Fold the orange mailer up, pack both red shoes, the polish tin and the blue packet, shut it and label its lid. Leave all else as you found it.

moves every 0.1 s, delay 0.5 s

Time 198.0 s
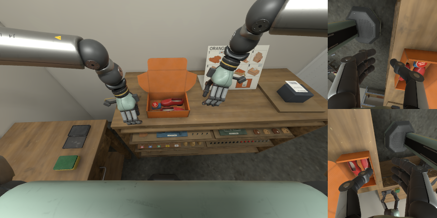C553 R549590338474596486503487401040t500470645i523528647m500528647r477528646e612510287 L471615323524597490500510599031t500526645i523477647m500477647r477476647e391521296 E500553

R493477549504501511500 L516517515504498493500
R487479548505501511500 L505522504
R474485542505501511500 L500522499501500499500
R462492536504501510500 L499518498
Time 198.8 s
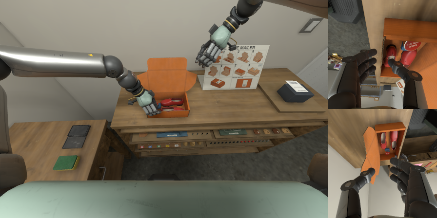C553 R543570382443582496503498400035t500473645i523526647m500526646r477526646e589513304 L490628341547588501497500600027t500523645i523479647m500479647r477478646e396536304 E500553

R489524492
R493521492
R496516494
R498511496
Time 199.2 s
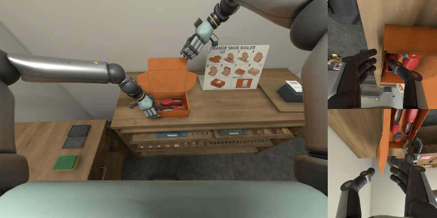C553 R524570393436577499503501400036t500473645i523526647m500526646r477526646e576519311 L490633341547588501498500600027t500523645i523479647m500479647r477478646e396538304 E500553

R500505497
hold
hold
hold
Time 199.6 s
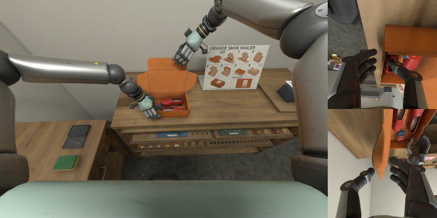C553 R518580391436577500503502400036t500472645i523526647m500526646r477526646e581524312 L490633341547588501498500600027t500523645i523479647m500479647r477478646e396538305 E500553

hold
hold
R500499497 L499499499e503497501
hold
